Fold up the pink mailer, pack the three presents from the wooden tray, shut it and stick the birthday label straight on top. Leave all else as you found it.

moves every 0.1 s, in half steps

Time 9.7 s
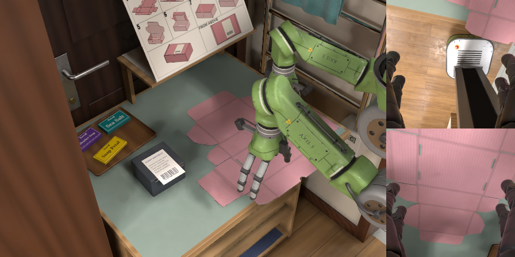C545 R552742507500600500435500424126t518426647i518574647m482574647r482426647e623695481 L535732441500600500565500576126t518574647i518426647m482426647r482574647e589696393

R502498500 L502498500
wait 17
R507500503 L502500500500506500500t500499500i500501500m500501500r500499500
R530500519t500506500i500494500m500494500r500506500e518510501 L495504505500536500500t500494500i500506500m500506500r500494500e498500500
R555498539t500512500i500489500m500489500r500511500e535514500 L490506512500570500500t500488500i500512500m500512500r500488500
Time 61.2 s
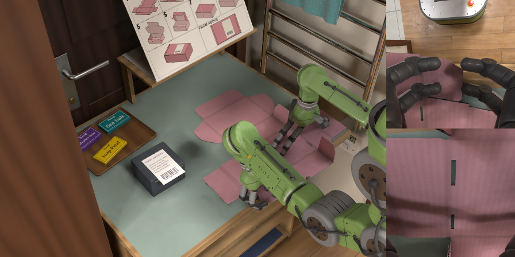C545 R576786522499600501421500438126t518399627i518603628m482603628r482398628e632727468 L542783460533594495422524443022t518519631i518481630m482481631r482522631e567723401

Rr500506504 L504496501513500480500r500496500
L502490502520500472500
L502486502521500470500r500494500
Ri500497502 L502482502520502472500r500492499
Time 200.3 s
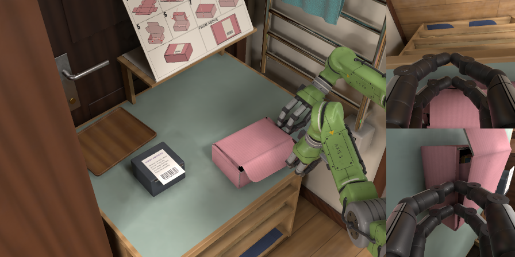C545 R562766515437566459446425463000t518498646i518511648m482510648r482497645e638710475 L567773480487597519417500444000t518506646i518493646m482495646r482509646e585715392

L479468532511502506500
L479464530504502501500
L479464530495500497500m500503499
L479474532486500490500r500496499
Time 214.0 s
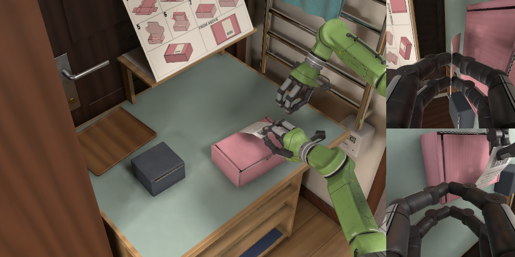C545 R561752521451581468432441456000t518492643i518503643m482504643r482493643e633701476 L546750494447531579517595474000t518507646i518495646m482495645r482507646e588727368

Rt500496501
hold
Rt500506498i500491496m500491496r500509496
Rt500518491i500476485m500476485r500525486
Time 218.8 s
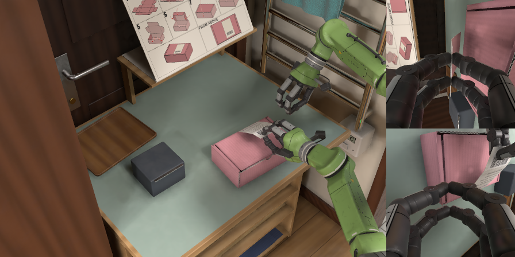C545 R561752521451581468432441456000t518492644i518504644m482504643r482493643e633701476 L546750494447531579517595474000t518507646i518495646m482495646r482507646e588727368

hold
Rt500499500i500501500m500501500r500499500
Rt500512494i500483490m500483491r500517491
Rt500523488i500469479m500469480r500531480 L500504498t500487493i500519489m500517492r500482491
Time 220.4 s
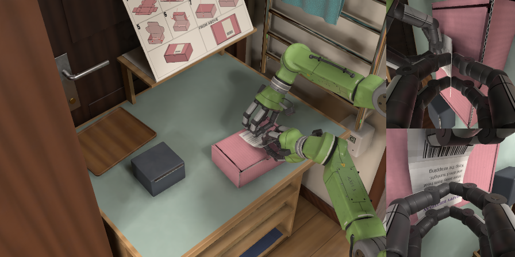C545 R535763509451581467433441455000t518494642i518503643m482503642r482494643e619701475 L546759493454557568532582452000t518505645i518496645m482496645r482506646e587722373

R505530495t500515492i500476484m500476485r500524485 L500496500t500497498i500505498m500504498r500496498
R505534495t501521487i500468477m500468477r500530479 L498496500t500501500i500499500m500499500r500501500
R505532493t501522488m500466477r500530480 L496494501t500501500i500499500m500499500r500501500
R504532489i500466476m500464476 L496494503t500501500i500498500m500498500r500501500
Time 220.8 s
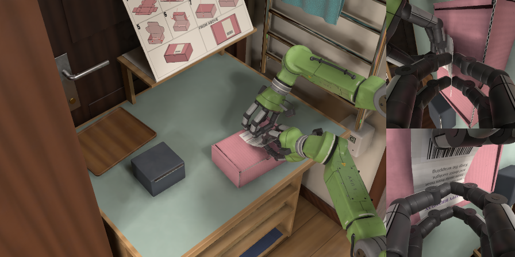C545 R535764509450581470433441455000t518495642i518504644m482507644r482498641e619702475 L546758493454557568532582453000t518508646i518494646m482494646r482508646e587722374

R506532487 L495494505t500502500i500498500m500498500r500502500
R506532485t500520489m500462474r500527482 L495494505t500507500i500492500m500492500r500507500
Ri500464475m500461473 L496496503500500498500t500509500m500492501r500508500
Rt500520488m500460473r500527482 L498498500497500496500t500509500i500493501m500493501r500508500
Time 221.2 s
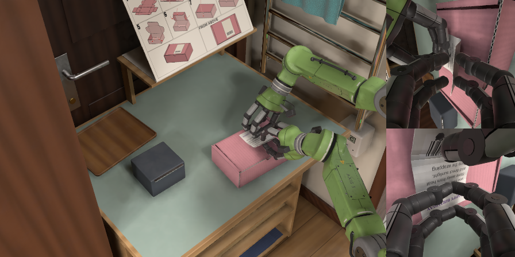C545 R535765510450581470433441454000t518497642i518506645m482508645r482500641e620703474 L546758494454557568532582452010t518515646i518489646m482488646r482514647e587722375

Rt500520488i500463474 Lt500506500i500496501r500506499
L498500500m500498500
Rt500521488i500462474m500459472r500528481 Lt500499500i500503499m500504499r500496499
Lt500490497i500513495m500514495r500483495
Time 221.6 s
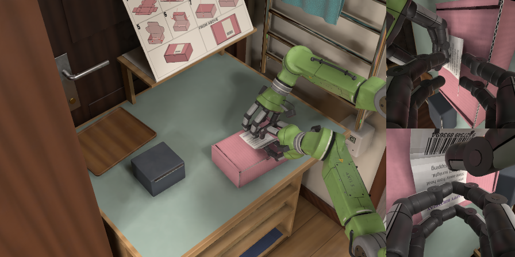C545 R535765509450581470433442454000t518497642i518506645m482508646r482501641e620703474 L546758494455559567533581451019t518520646i518485647m482485646r482520646e586722376

Lt500481493i500525488m500526488r500471488
Lt500478490i500529483m500529483r500467483
Rm500458471 L498500498t500489496i500515492m500516491r500481491
Ri500461473 L496500501t500497499i500505498m500507497r500491497
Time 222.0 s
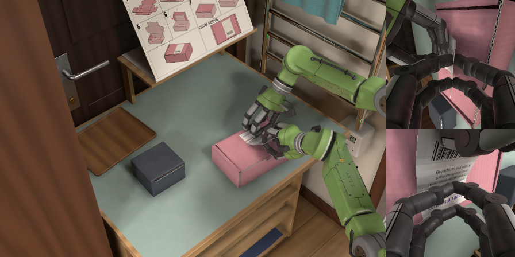C545 R535765510450581469433441454000t518498642i518507646m482509647r482501642e619702475 L546758494455559567533581451000t518509643i518498641m482497642r482508643e586722376

Lt500504501i500497501m500498501r500500501
Lt500505502i500496502m500497502r500501501
Lt500505502i500495502m500496502r500502501
Lt500504502i500494503m500496501r500503501
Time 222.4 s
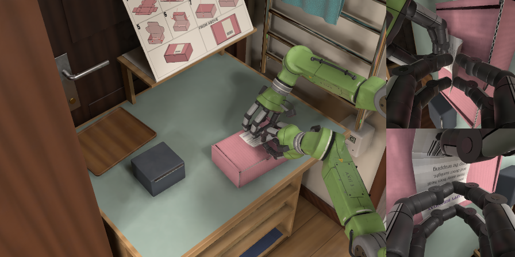C545 R535765510450581469433441454000t518498643i518507646m482509647r482501642e619702474 L546758494455559567533581451003t518513645i518494643m482494644r482511645e586722376

L496500499491500493500t500503501i500495502m500495501r500502500
L496500501480500487500t500503500i500495501m500496501r500502500
L496500503475500482500t500502500i500497501m500496501
L498502500472500480500i500497501r500501500
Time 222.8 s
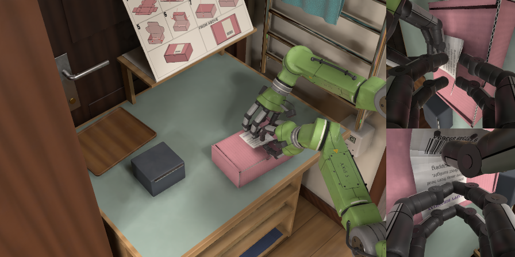C545 R535765509450581470433441454000t518498643i518507646m482509647r482501642e619703474 L546758494459567562537574444011t518517646i518489645m482490645r482514646e585719381

L498500500472500480500t500498500i500502500m500501500r500498500
L500500498473500482500t500497499i500504499m500504499r500497499
L499500496475500484500
L501500494477500484500
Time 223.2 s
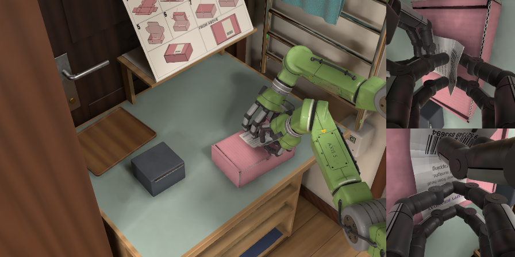C545 R535765509450581469433441454000t518498643i518507646m482509647r482501642e619703474 L546759494470584545547554430008t518515646i518491645m482491645r482512645e582713391

L503500491479500485500m500501500r500499500
L506500489484500489500t500499500
L507498485488500492500r500499500
L507496483493500495500t500502502i500492502m500492502r500507501
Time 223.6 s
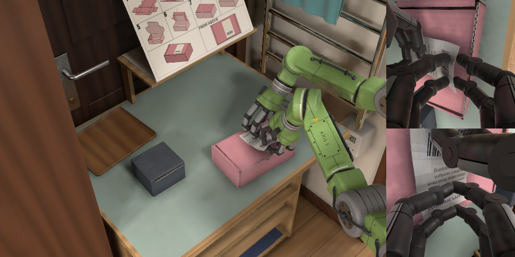C545 R535765509450581469433441455000t518499642i518507646m482509647r482502642e620703474 L547759492477591535551542424006t518514645i518492645m482491645r482509646e581710396

L510496478498500498500m500491502r500509501
L514496473505500503500m500491501r500511501
Rm500457470 L517498469512498508500m500497500r500510501
L517500469518498513500r500506501
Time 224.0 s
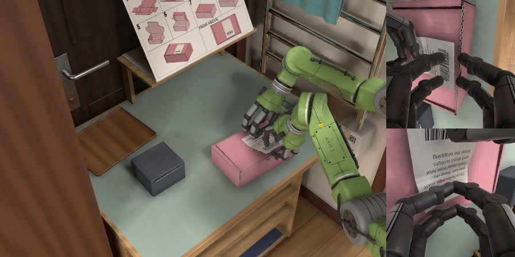C545 R535765509450581469433441454000t518499643i518507646m482509647r482502642e619703474 L550759487475589537550545426016t518516647i518484647m482482647r482517647e583711389

L511502480514500510500m500502500r500499500
hold
hold
hold
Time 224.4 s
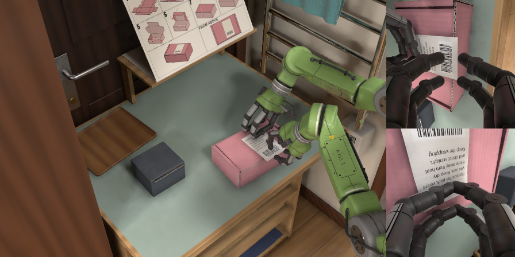C545 R535765509450581469433441454000t518499643i518507646m482509647r482502642e619703474 L552758485472586543547551429016t518517647i518484647m482484647r482517647e585714383

Rt500515491i500466478m500463476r500521485 Lr500499500
Rt500508495i500475486m500472484r500512492 L500500498
Rt500502499i500484493m500481491r500503497 L500502498504500501500
Rt500494502i500495499m500492497r500493502 L500510498512500508500
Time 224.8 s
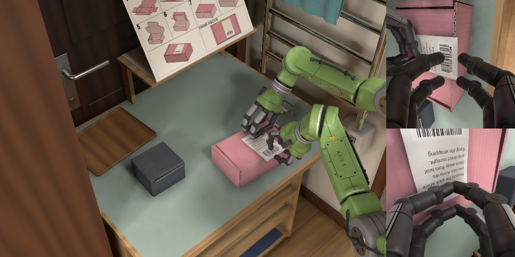C545 R535765509450581469433441454000t518498642i518507646m482510648r482501642e619703474 L552759485471585544547552429016t518517647i518484647m482484647r482516647e585714382

Rt500493502i500497499m500494497r500492502 L500518498518500513500
Rt500496501i500493497m500491495r500495501 L500522498523500516500
Rt500506496i500478487m500475485r500509493 L500526498527500518500
Rt500515490i500466476m500463474r500520484 L498526500527500518500
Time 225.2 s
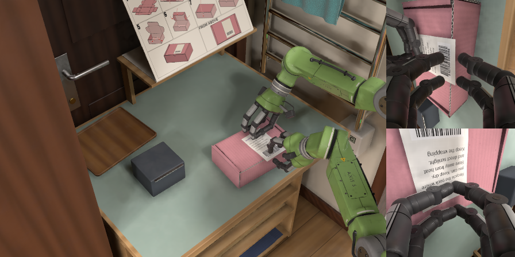C545 R535765509450581469433441454000t518497641i518507646m482510647r482501640e619703474 L552763485461572558540570441016t518516647i518484647m482484647r482516647e587719373

Rt500516488i500464473m500461471r500522482 L497524505527500518500
Rt500511492i500471480m500467478r500516488 L495518509525500516500
R506526489t500505496i500480488m500475486r500508494 L493510509518500513500
Rt500498500i500490495m500484492r500499499 L493500507509500507500
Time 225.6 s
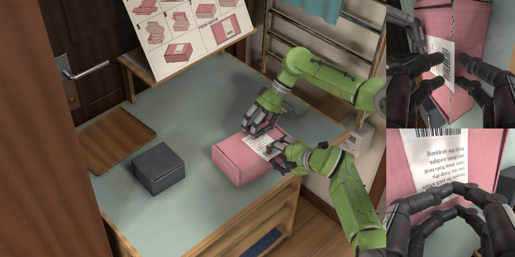C545 R535765509450581470433442454000t518497640i518506645m482510647r482502639e619703474 L550766487455558568532582452016t518516647i518484647m482484647r482516647e588723368

Rt500492503i500500501m500495498r500489504 L497494505
Rt500491504i500502502m500496499r500488505 L498488502502500502500
Rt500493503i500498500m500493498r500491504 L498486502505500503500
Rt500503498i500482489m500477488r500505496 L498488502507500503500
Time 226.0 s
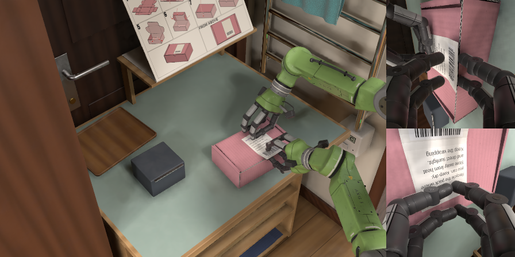C545 R535765509450581470433441454000t518495640i518507646m482511647r482501639e619703474 L550763487454555569531583454017t518517647i518484647m482484647r482517647e588723368

Rt500512492i500469477m500465475r500517486 L498490500509500505500
Rt500514490i500469475m500463472r500519484 L498490500512500508500t500498499
Rt500513493i500472479m500464475r500516488 L498490502514500512500
Rt500509497i500476485m500468481r500512494 L497492505516500511500
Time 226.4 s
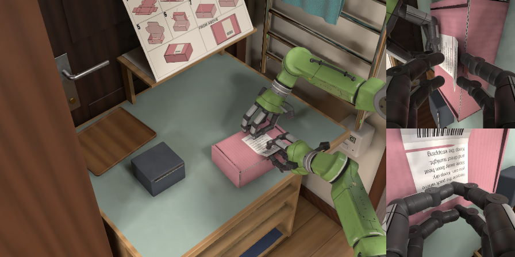C545 R535766509450581469433441454000t518498638i518506643m482510646r482505633e619703474 L550761487451546574525589461020t518520648i518484647m482484647r482516647e588725365

Rt500506501i500480490m500472486r500506501 L495494507516500509500t500495498
Rt500503502i500484494m500478490r500499506 L495494509t501493498
Rt500499504i500489498m500483494r500494509 Lt501492498
Rt500496504i500492498m500486495r500491509 Lt501490498
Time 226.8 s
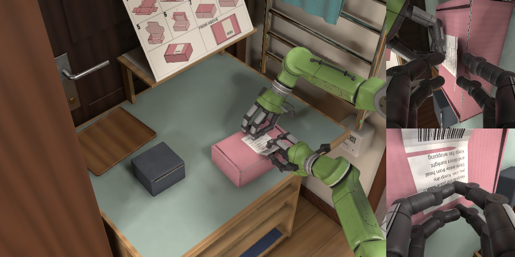C545 R535766509450581468433441455000t518499640i518508647m482513649r482505637e619703474 L550761487450541576523591465021t519521647i518484647m482484647r482516647e588726364

Rt500497504i500491497r500492508 Lt500490497
Ri500490496r500493506 L497494505t500489497
Rt501498503i500489496m500483493r500495504 L496490503504498501500t500489497
Rt501499502i500487494m500482492r500497502 L498496498507498503500t500499500
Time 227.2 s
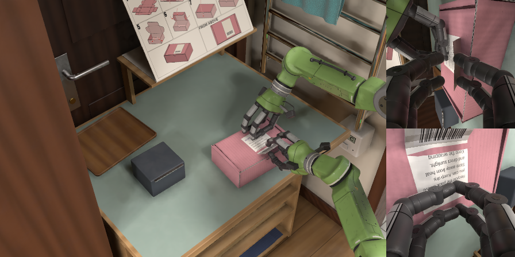C545 R535765509450581469433441454000t518499641i518509647m482513649r482504640e619703474 L550760488449540576522592467011t519511645i518484647m482484647r482516647e588726364

Ri500485493m500480491r500498502 L498498500509500507500t500504502
Rt500498503i500487495m500482493r500496504 L495502505509500507500t500506502
Rt500497503i500488495m500483493r500495504 L495504507509500507500
L495504507507500505500
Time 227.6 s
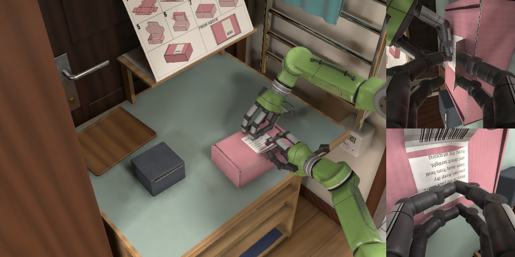C545 R535765509450581469433441454000t518500642i518509648m482513649r482504640e619703474 L549760489447532579518595473015t519516647i518484647m482484647r482516647e588728364

L496502503505500503500
Rt500498502i500486494m500482492r500497502
Rt500499501i500484493m500480491r500498501
Rt500500501i500483492m500479490r500499501 L500500500
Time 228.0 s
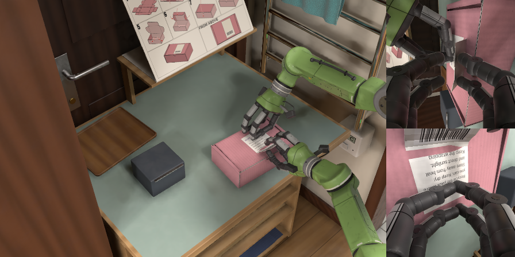C545 R535765509450581469433441454000t518500642i518509648m482513649r482504640e619703474 L549760489447530579517595475016t519516647i518484647m482484647r482516647e588729364

R503518491t500498502i500486494m500482492r500497502 L498500500495500497500
R501500494t500497503i500488495m500483493r500495503 L496502503486500492500
R499484496t500497502i500487494r500496503 L495502505479500485500
R502472498t500500501i500486494m500483493r500499501 L495500505475500482500
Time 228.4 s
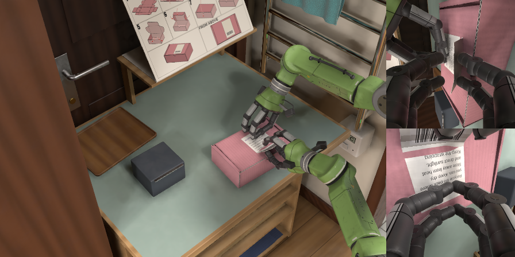C545 R535763509451581468433441455000t518497644i518508648m482508648r482498644e619702474 L547761490450543575524590465016t519516647i518484647m482484647r482516647e588727366

R514464502t500502499i500485493m500483492r500504498 L499496504475500482500t500495500i500505500m500504500r500495500
R540470509t500504499i500484493m500484492r500508497 L502498502477500486500m500505500
R538486508t500505498i500483491m500483491r500509496 L504498499486500492500t500495500i500505500m500505500r500494500
Ri500482491m500482491r500510496 L502498498495500497500t500495500i500505500m500505500r500494500
